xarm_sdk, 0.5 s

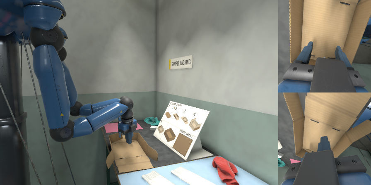R 442 -83 99, 12 19 -97, -91 -37 -18, 0. L 474 68 77, -5 -25 -97, -99 14 1, 70. Base. Camera 155 -943 462, 38 92 -10, 93 -38 -1
right.set_servo_cartesian([442.4, -83.0, 99.1, -169.3, 7.7, -66.5])
right.set_gripper_position(0)
left.set_servo_cartesian([473.8, 67.7, 77.4, 179.2, -14.6, -97.6])
left.set_gripper_position(631)
base.move(0.0, 0.0, 0.0)

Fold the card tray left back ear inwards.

right.set_servo_cartesian([392.4, -90.6, 98.0, -171.2, 1.5, -47.4])
right.set_gripper_position(2)
left.set_servo_cartesian([474.2, 68.5, 26.2, 179.5, -15.1, -97.7])
